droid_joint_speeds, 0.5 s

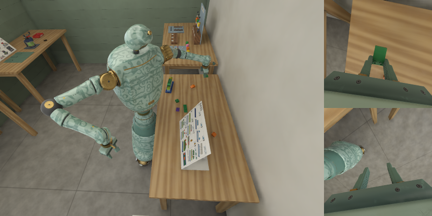R joints 37 95 -62 126 -126 74 166, 282 -432 178, 0 -1 -100, 48 -88 1, 50. L joints -43 49 49 81 79 -90 38, 120 729 109, -4 21 -98, 72 -67 -18, 31. Torso joints 393. Base. Camera 838 -462 1087, -52 42 -74, 66 75 -3

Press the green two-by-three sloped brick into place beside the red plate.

[0.00, 0.00, 0.00, 0.00, 0.00, 0.00, 0.00, 0.55, -0.02, -0.02, 0.03, 0.04, -0.02, -0.01, 0.10, 0.81, 0.000, 0.000, 0.000, 0.000]
